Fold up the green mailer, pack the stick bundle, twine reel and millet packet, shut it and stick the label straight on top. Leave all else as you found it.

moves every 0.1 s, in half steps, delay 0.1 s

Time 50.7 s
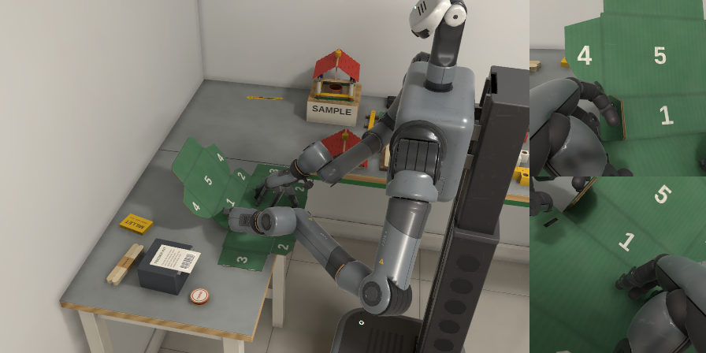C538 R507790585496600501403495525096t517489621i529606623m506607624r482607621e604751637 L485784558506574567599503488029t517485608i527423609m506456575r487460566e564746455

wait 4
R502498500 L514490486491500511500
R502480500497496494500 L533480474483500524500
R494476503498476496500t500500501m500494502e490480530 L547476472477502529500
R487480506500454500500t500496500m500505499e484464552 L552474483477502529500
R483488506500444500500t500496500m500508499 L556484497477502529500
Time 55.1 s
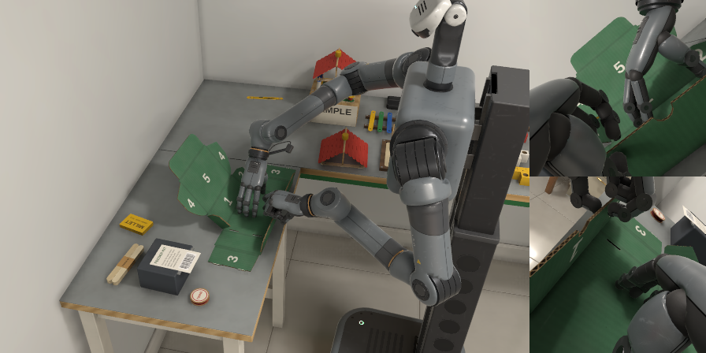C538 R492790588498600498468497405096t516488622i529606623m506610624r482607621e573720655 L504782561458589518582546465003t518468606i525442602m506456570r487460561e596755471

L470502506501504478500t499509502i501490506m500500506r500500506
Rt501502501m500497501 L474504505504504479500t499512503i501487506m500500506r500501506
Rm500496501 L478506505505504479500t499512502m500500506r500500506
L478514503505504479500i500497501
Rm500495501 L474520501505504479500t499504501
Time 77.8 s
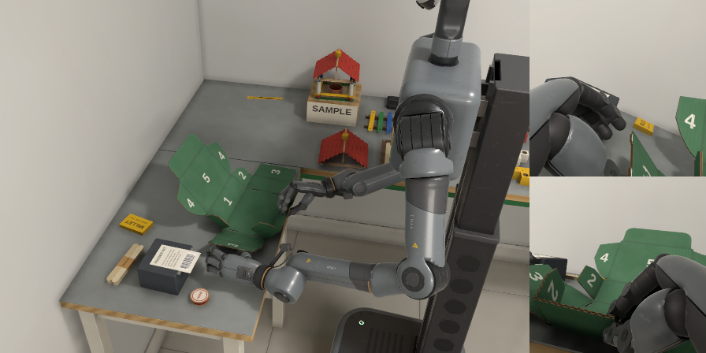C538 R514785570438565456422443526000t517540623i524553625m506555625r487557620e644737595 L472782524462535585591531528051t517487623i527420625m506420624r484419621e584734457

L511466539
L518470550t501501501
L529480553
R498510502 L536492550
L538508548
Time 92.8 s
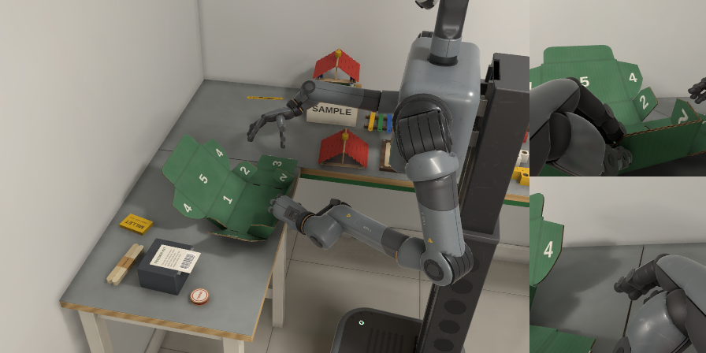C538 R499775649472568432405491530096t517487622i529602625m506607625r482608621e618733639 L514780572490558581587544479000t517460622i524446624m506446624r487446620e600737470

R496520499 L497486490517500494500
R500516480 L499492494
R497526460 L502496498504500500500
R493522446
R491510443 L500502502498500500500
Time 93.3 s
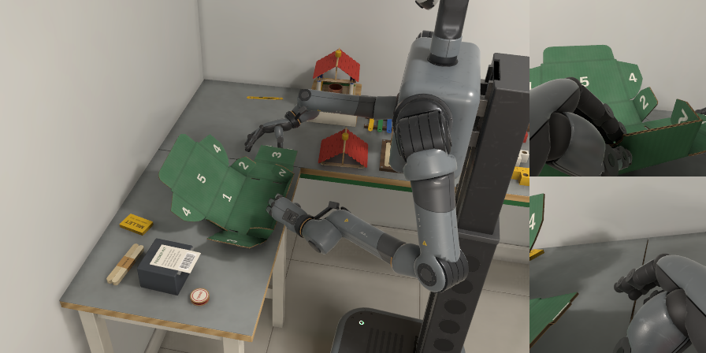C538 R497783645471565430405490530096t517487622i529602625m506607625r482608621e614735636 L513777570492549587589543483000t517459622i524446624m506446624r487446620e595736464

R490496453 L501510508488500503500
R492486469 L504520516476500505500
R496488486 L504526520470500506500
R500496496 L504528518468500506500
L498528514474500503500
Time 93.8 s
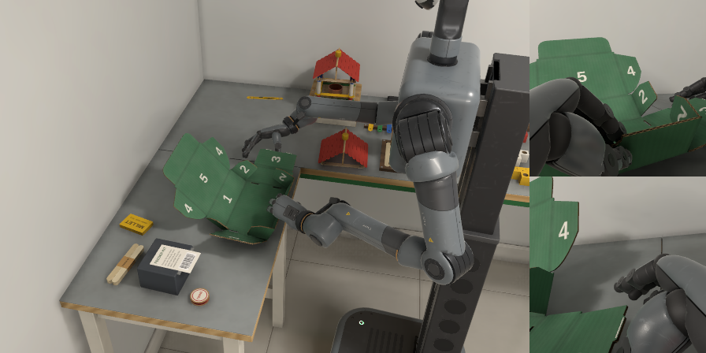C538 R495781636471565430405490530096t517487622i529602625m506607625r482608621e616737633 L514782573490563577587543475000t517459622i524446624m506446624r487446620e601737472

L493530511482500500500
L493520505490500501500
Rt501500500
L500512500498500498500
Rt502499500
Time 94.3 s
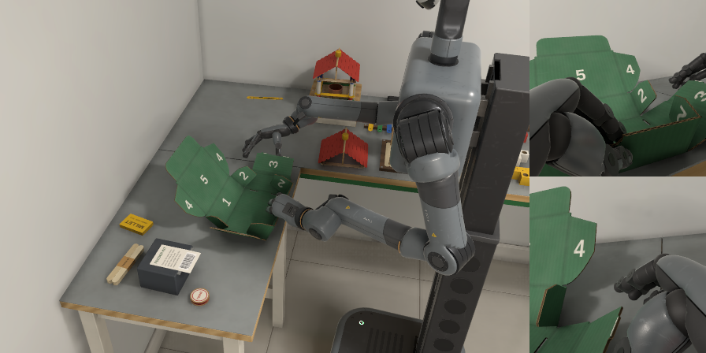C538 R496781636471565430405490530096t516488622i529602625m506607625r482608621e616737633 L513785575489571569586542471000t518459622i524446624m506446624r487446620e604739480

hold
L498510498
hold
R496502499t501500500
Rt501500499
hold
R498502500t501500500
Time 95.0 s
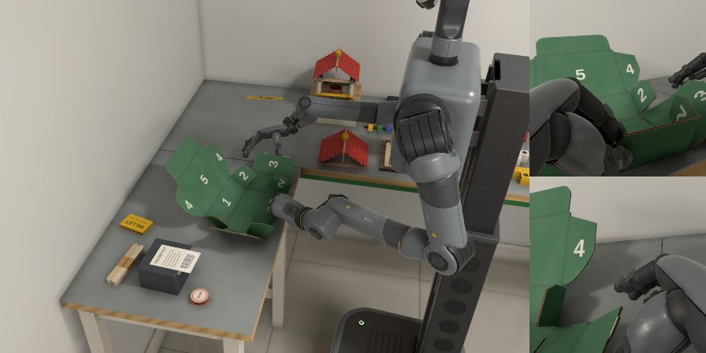C538 R495781636471565430405490530096t517487622i529602625m506607625r482608621e615737633 L513785575489571569586542470000t518459622i524446624m506446624r487446620e604739480

Rt501502501
Rt502503501
hold
Rt501503500
hold
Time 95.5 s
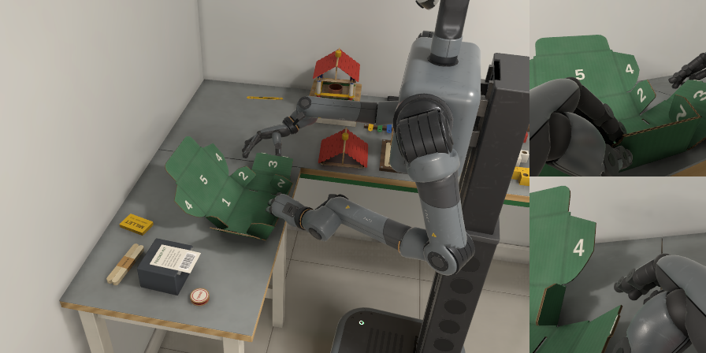C538 R495782636471565430405490530096t518492622i529602625m506607625r482608621e615737633 L513785575489571569586542470000t518459622i524446624m506446624r487446620e604739480

Lt504473487m500511495
Rt500501501
hold
hold
Rt501501500
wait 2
Rt500499500
hold
R482492498497500504500
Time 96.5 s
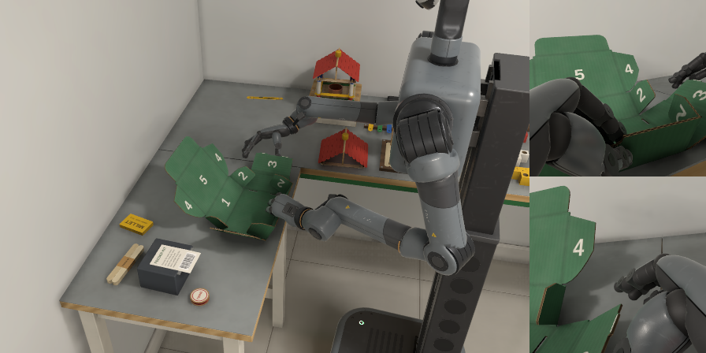C538 R495782636471565430405490530096t518492623i529602625m506607625r482608621e615737633 L513785575489572569586542470000t518460623i524446624m506446624r487446620e604739480

R459478497489498509500 L498512500
R453476496485500508500
R463484495482502502500t501501500
R475488491482502498500
R476488489481504496500
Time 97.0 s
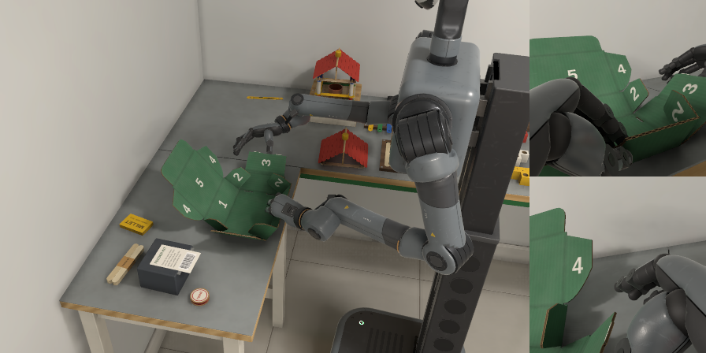C538 R487777635468556424406488531096t517491622i529602625m506607625r482607621e608737633 L512786575489572569586542470000t517460623i524447624m506446624r487446620e604739481

R479494491481504492500
R479500493482506486500 L502508498
R481504494482506482500t502500500
R481504494482506482500
R483506494482506482500
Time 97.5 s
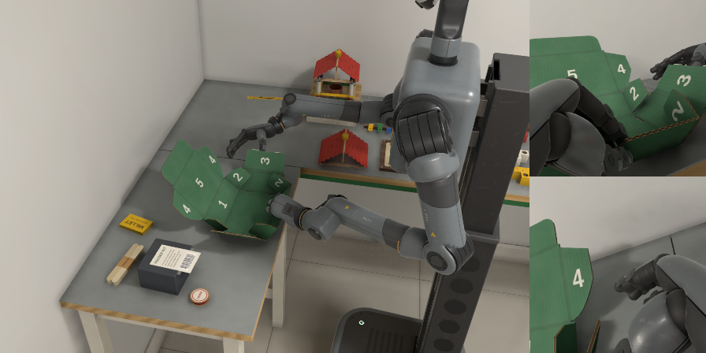C538 R482776632470545416407503535096t517491622i529603625m506607625r482607621e602736633 L512786575489572569586542470000t517460623i524447624m506446624r487446620e604739481

R483504492482506482500
R485506490485506480500t501501500
R486506488487506479500
R490506487489506477500
R490504487489506477500t501501501
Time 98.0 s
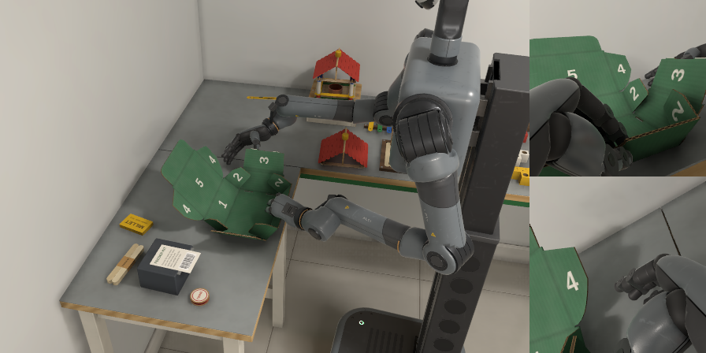C538 R478777630472536411411525538096t518491622i529603625m506607625r482607621e597735633 L512786575489572569586542470000t517460623i524447624m506446624r487446620e604739481

R493502491492504485500
R496502497
R498502498500500498500t501501500 Lt504471486m500511494
hold
hold
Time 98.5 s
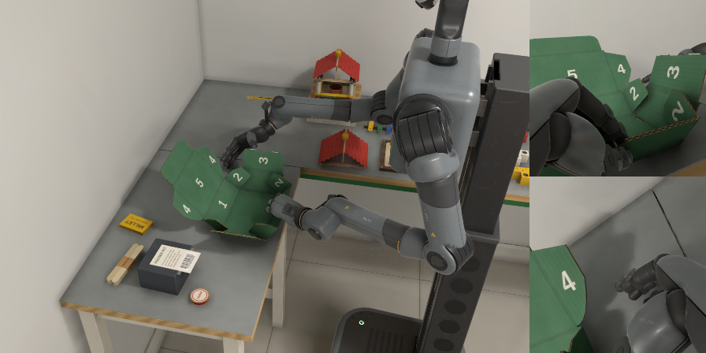C538 R477777628474534410416538538096t518492623i529603625m506607625r482607621e594734634 L512786575489572569586542470000t517460623i524447624m506446624r487446620e604739481

hold
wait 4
Rt500501500
hold
hold
hold
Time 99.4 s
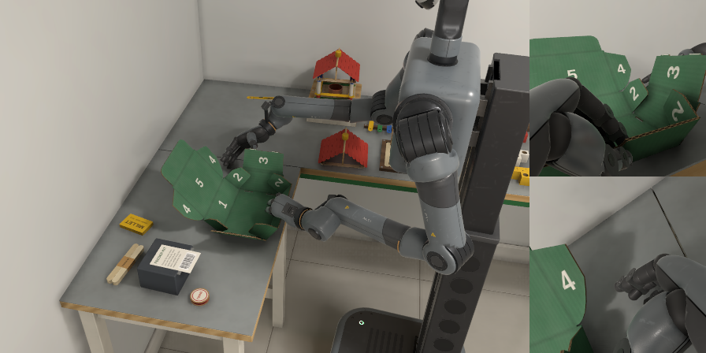C538 R477777628474534410416538538096t518492622i529603624m506607625r482607621e594734634 L512786575489572569586542470000t517460623i524447624m506446624r487446620e604739481

hold
hold
hold
hold
hold
hold
hold
Rt501500500
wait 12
R485500490500488500500 L500510498
R470500482500474500500 L498512498
R461498479502468500500
R465500478502468498500
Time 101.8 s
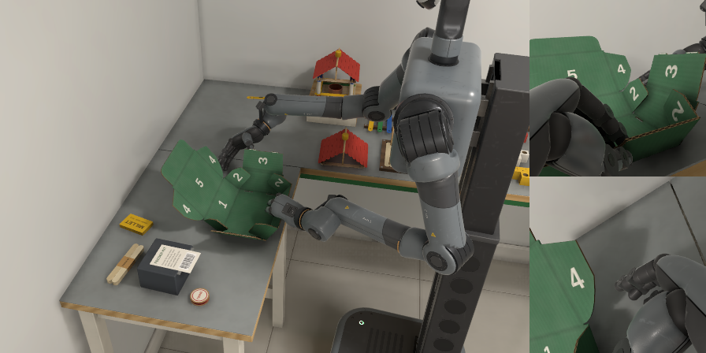C538 R474777625486534407411537527096t518491622i529604624m506607625r482607621e587731635 L512786575489572569586542470000t517460623i524447624m506446624r487446620e604739481

R475498477500468498500t500501500
R483496476500468500500 L500510498500500496500
R491496475502470500500 L496508500494498487500
R497496476502474500500 L490506501491496477500
R508498483500486502500t501500500 L488506501491494475500
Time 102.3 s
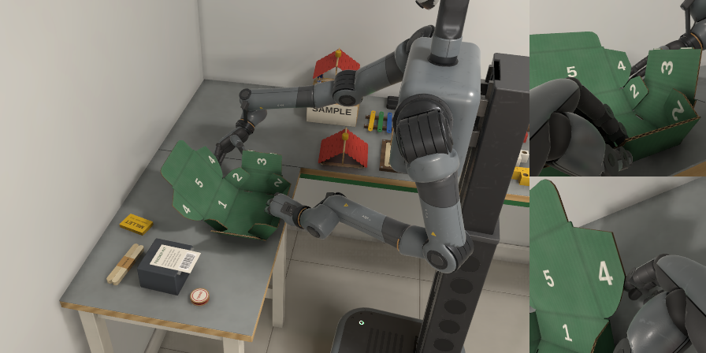C538 R470776618514534407407537500096t517492622i529604624m506607625r482607621e563717633 L512786575492574567588537470000t517460623i524447624m506446624r487446620e604739482

R518496484501498506500 L488506501491494477500
R530496484501504508500 L490506501491494477500e493506525
R534488482500510516500i500502499e602568514 L490506501489494475500e480508515
R536488479499514522500i500503499 L486506502489494473500i499515493e471510512
R539488477499516524500 L486506502490494471500e465510508
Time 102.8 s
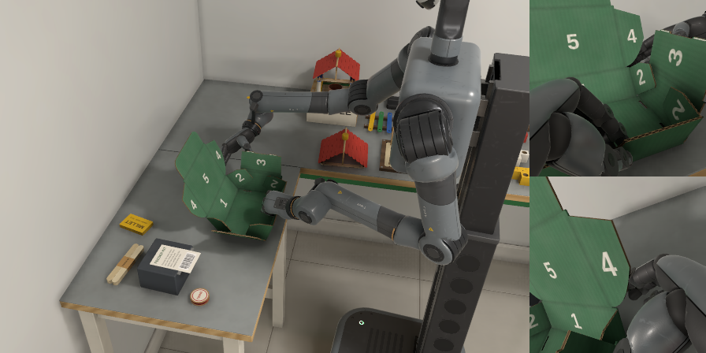C538 R476774614509537407404528501096t517492622i529604624m506607625r482607621e576726635 L509785576505579561595515473000t517461623i524447624m506446624r487445620e604740490

R542488479499518526500 L486508504491494473500e460510501
R542490483501520526500 L486508504489494475500e455510497
R540492485503518524500 L490510501490494481500e461508495
R537494489502518520500 L494510501495496489500
R530496494502516514500
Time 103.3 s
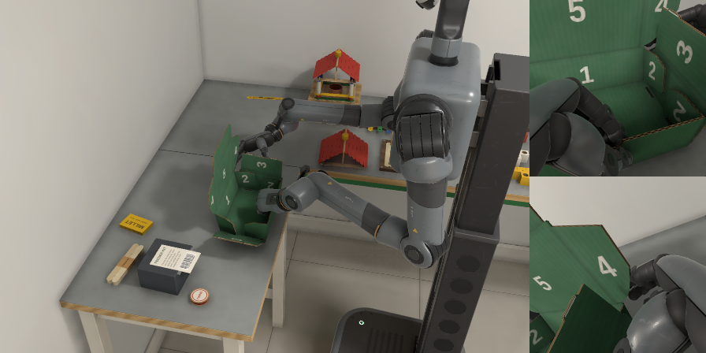C538 R487770610486538409402505517096t518492622i529608623m506607625r482607621e602738630 L507784576518582555597494477000t517461623i524448623m506446624r487445621e594743490

Ri500499501
R502500500i500498501
hold
Ri500498501
hold
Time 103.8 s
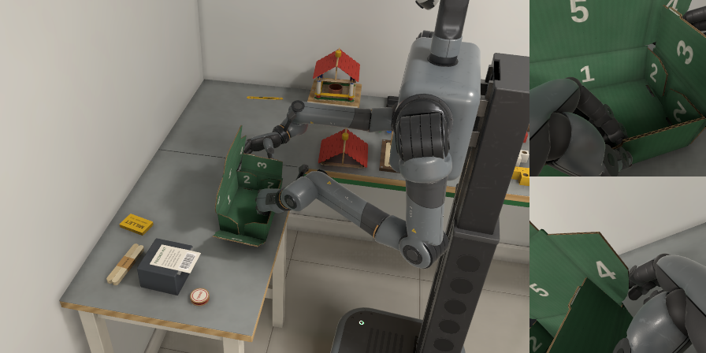C538 R490770610479537410403501523096t518492622i529608623m506607625r482607621e610740627 L507784576519581555597493477000t517461623i524448623m506446624r487445621e593743490

hold
R498502498i500498501
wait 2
R498502498500502502500 Lt505470485i499513494r500504498
hold
R500500498500500500500
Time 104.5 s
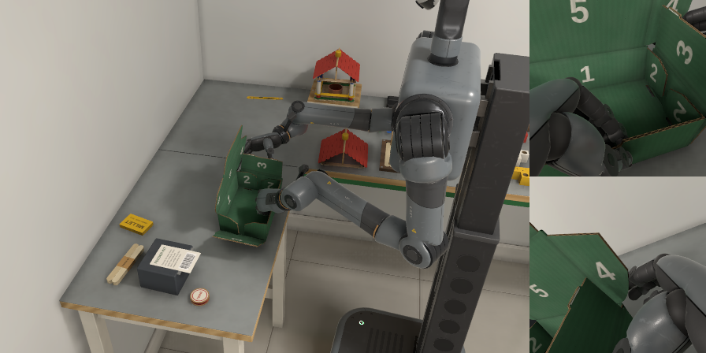C538 R489770610478537410403500523096t518492622i529606623m506607625r482607621e610740627 L507784576519581555597494477000t517461623i524448623m506446624r487445620e593743490

hold
hold
R498502500
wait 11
Rt499500501
hold
hold
Rt500501500
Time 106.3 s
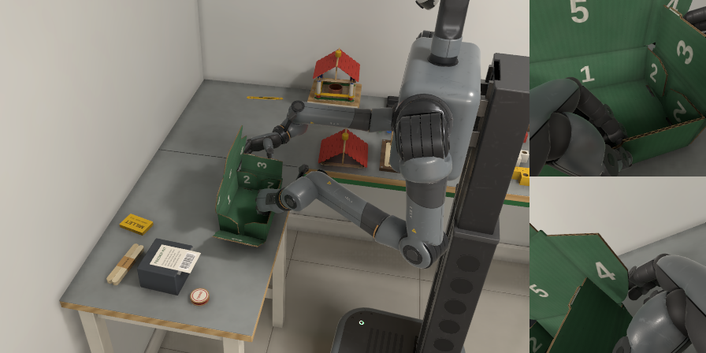C538 R489770610479537410403500523096t517491622i529606623m506607625r482607621e610740627 L507784576519581555597494477000t517461623i524448623m506446624r487445620e593743490

hold
hold
hold
hold
hold
Rt501500500
hold
hold
hold
Rt501501500
hold
Lt506470485i499512495m500510495r500505498
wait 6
Rt501501501i500499500
hold
hold
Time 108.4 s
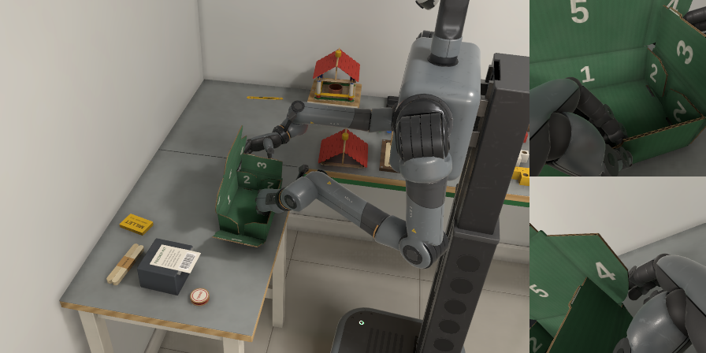C538 R489770610479537410403500523096t518492622i529606624m506607625r482607621e610740627 L507784576519581555597494477000t517461623i524448624m506446624r487445620e593743490

hold
hold
Rt500499499
hold
Ri500498500
Ri500497501
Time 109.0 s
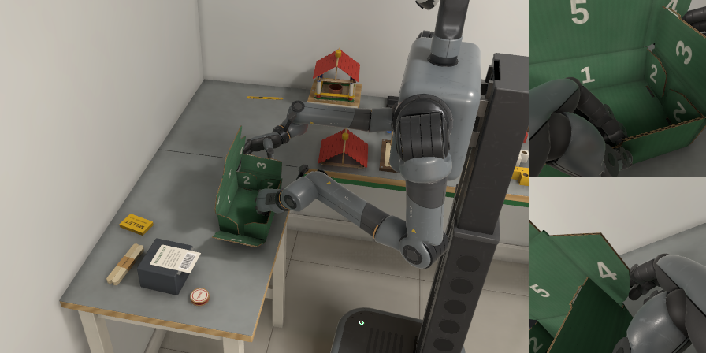C538 R489770610479537410403500523096t518492622i529606623m506607625r482607621e610740627 L507784576518581555597494477000t517461623i524447624m506446624r487445620e593743490

Ri500496501
Ri499495502
Ri499495502
Ri499495501
Ri500495501
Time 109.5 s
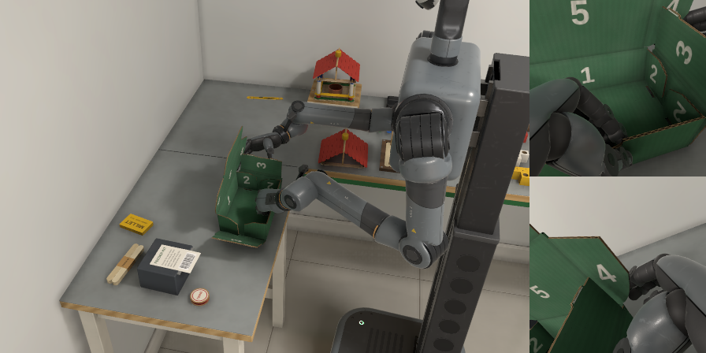C538 R489770610479537410403500523095t518492622i529601625m506607625r482607621e610740627 L506784576518581555597494477000t517460623i524447624m506446624r487445620e593743490

hold
R496500497496500500500i500497501
R485500490490498503500i500496501
R480498484484496504500t501500500
R484500482480498504500
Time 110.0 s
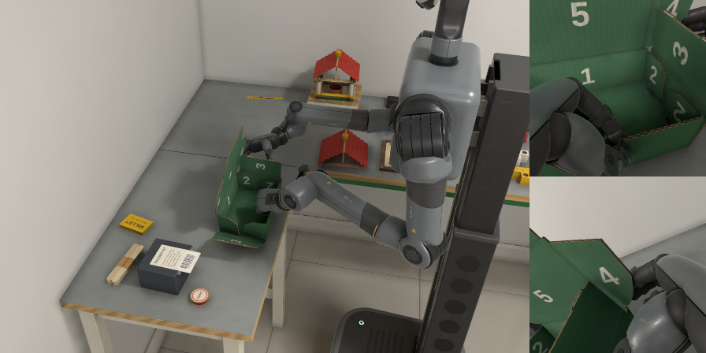C538 R488769608479532408402500522094t517491622i528597626m506607625r482607621e608740626 L506784576518581555597494477000t517460623i524447624m506446624r487445620e593743490

R491502477478500505500
R495506474482502504500
R495510472488502501500
R495514472496500500500
R495516476504500500500 L502510502498500500500
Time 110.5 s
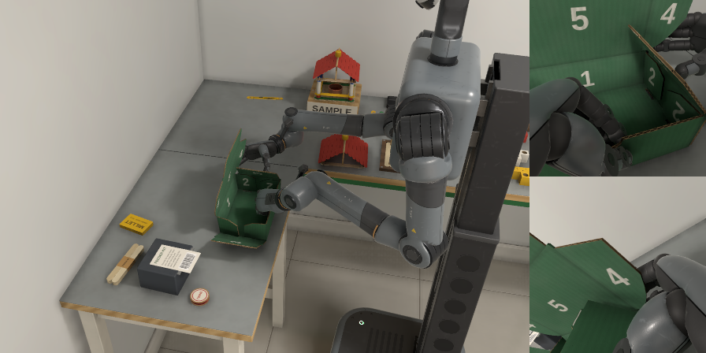C538 R486770604479518404402500521094t518491622i528596626m506607625r482607621e603741622 L506784576518581555597494477000t517460623i524447624m506446624r487445620e593743490

R498520482508502497500i500499500 L504510501498500502500e499500490
R500522486510502497500i500501500 L506510501500500504500e498498482
R501522490512502499500t498501500i500500501 L506510499501500506500e500498482
R501518492512500499500 L506512501500500504500e500498486
R501512496t497501500i500499500
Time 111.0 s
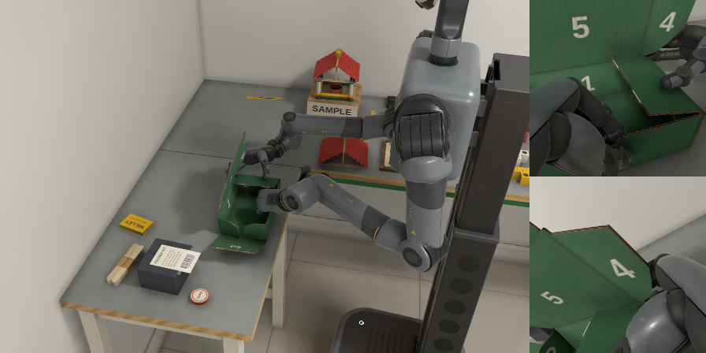C538 R485774600480525405402500521094t520492622i528598626m506607625r482607621e603741621 L506784576515582556597498477000t518460623i524446624m506446624r487446620e592743487

Rt496500500i500500499
Ri500502499
Rt496500500i500503499
Rt496500500i500501500
Rt496500500
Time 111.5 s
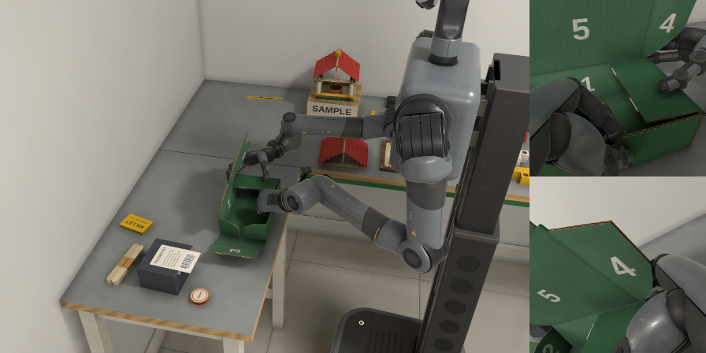C538 R485775600480527406402500521094t519492622i528599625m506607625r482607621e603741621 L507784576514582556597499477000t518460623i524446624m506446624r487446620e592743486

R500506500
Rt496500500
Ri500499500
hold
Ri500499500
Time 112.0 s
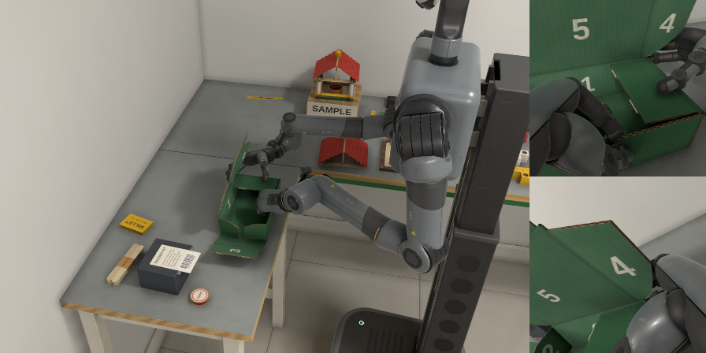C538 R485775600480527406402500521094t518492623i528599625m506607625r482607621e603741621 L507784576514582556597499477000t518460623i524446624m506446624r487446620e592743486

Ri500498501
Ri500498501
hold
Ri500499500
Ri500501500 L502510502
Ri500501499 Li499515494m500511495r500505498
Ri500501499
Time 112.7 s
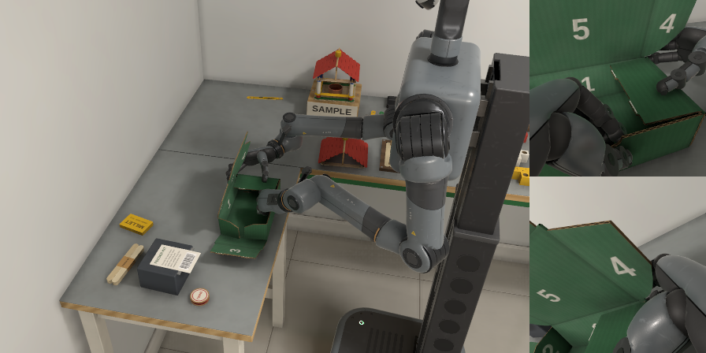C538 R485775600480527406402500521093t518492623i528597626m506607625r482607621e603741621 L507784576514582556597499477000t518460623i524446624m506446624r487446620e592743486

Ri500501499
Ri500500501
Ri500498501
Ri500499500
hold
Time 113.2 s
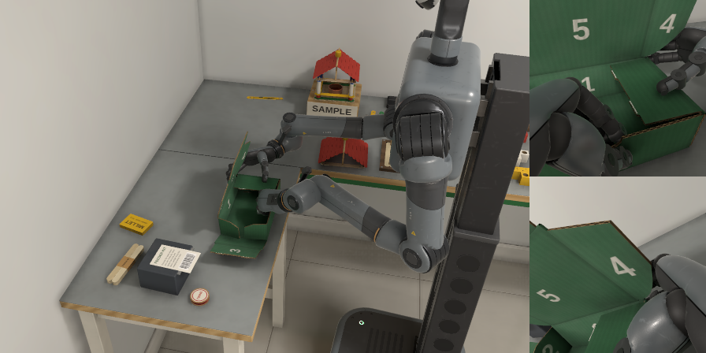C538 R485775600480527406402500521094t517492623i528598626m506607625r482607621e603741621 L507784576514582556597499477000t518460623i524447624m506446624r487446620e592743486

Ri500502499
Ri500501500
Ri500499501
hold
Ri500499500
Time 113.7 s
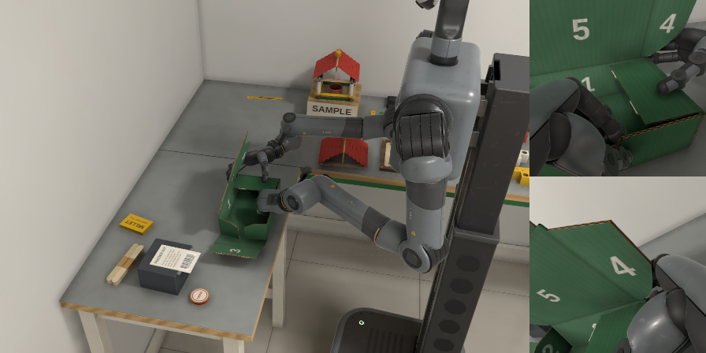C538 R485775600480527406402500521094t517492623i528599626m506607625r482607621e603741621 L507784576514582556597499477000t518460623i524447624m506446624r487446620e592743486

hold
Ri500501499
hold
hold
Ri500499501
Ri500497501
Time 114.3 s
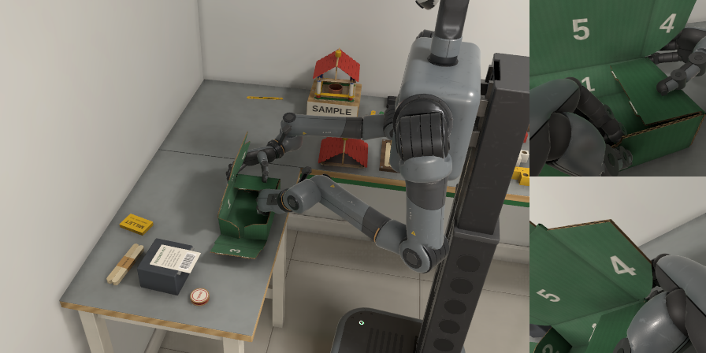C538 R485775600480527406402500521094t517492623i528599625m506607625r482607621e603741621 L507784576514582556597499477000t518460623i524447624m506446624r487446620e592743486

Ri500498500
hold
Lt504472486i499515493m500511494
Ri500498501
R498504502504502500500
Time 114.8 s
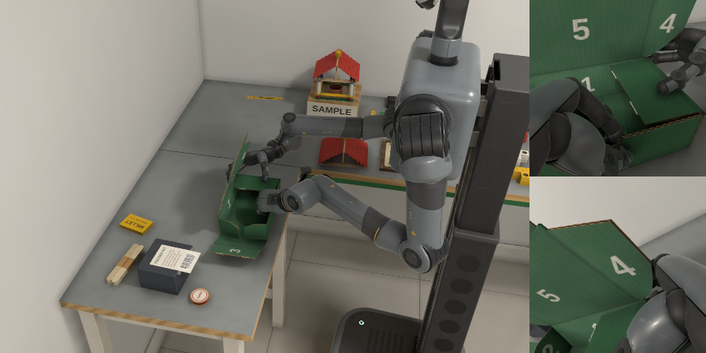C538 R485775600480527406402500521093t517492623i528597625m506607625r482607621e603741621 L507784576514582556597499477000t517460623i524447624m506446624r487446620e592743486

R486504504508502499500i500497501
R475502507512500499500i500500499
R469500510514500498500t498501500i500501500
R471502512514500498500i500503500 Lt503481492i499509496m500507496r500503498
R483502508i501506499 Lt501495498i500502499m500502499r500501500
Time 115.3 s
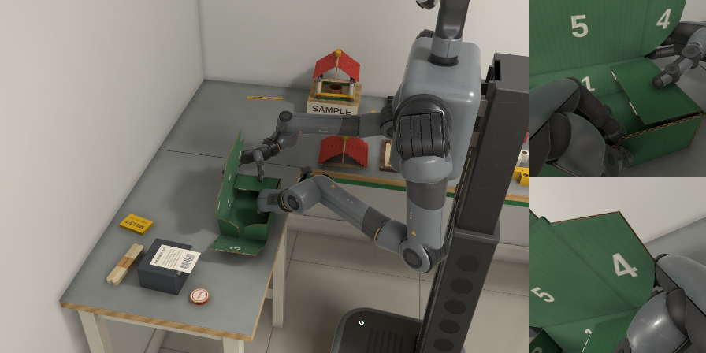C538 R481775601480534408402500521094t517491622i528596626m506607625r482607621e599740623 L507784576514582556597499477000t517460623i524447624m506446624r487446620e592743486

Ri501508498 Lt500501500i500499500m500499500r500499500
Ri501507498 Lt500501500i500498500m500498500r500498500
Lt500501500i500498500m500498500r500498500
Lt500501499i500497500m500497500r500497500
Lt500506500i501493500m500493500r499493500
